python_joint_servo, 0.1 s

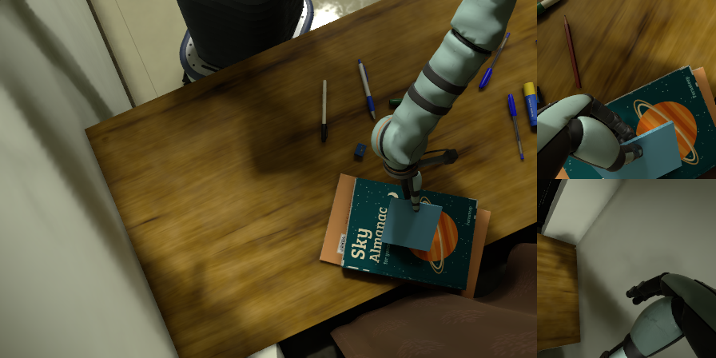R joints 144 49 -89 95 -105 102 -137, 405 -12 523, 0 0 -100, 100 0 0, 81, tips 13 -10 103, 18 89 104, 3 90 105. L joints 88 82 -123 88 -122 50 57, 488 577 95, 69 57 -45, 48 11 87, 0, tips 13 -33 104, 16 -43 105, 4 -45 104. Torso joints 320. Camera 650 333 1087, -11 -4 -99, -35 94 0
right.servo_j([2.512, 0.860, -1.561, 1.652, -1.829, 1.778, -2.392])
right.gripper.move(0.081)
right.move_thumb(0.013, -0.010, 0.103)
right.move_index(0.018, 0.089, 0.104)
right.move_middle(0.003, 0.090, 0.105)
left.servo_j([1.534, 1.429, -2.139, 1.532, -2.134, 0.876, 0.999])
left.gripper.move(0.000)
left.move_thumb(0.013, -0.033, 0.104)
left.move_index(0.016, -0.043, 0.105)
left.move_middle(0.004, -0.045, 0.104)
torso.move(0.320)

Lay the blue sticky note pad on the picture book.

right.servo_j([2.512, 0.862, -1.561, 1.655, -1.829, 1.778, -2.392])
left.servo_j([1.510, 1.420, -2.121, 1.437, -2.032, 0.832, 0.867])
left.move_thumb(0.015, -0.047, 0.098)
left.move_index(0.016, -0.033, 0.101)
left.move_middle(0.004, -0.042, 0.103)
